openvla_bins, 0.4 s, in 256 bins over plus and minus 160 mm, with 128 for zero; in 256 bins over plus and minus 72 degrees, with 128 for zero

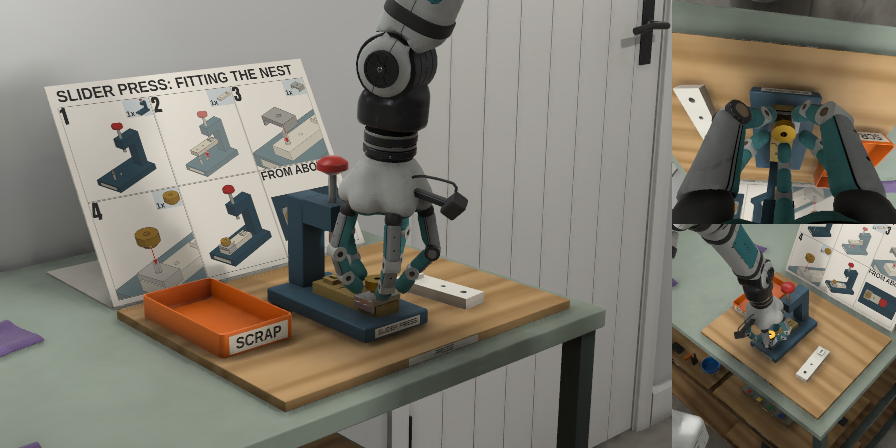R 49 62 1234, -7 93 35, -99 -11 12, 40, tips 0 -28 147, 27 -8 147, 16 23 147, -16 23 146, -27 -8 147. Base. Camera 475, -1 -96 -28

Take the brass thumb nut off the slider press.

128 128 128 123 202 156 64 128 128 128 128 128 128 128 128 128 128 128 128 128 128 128 128 128 128
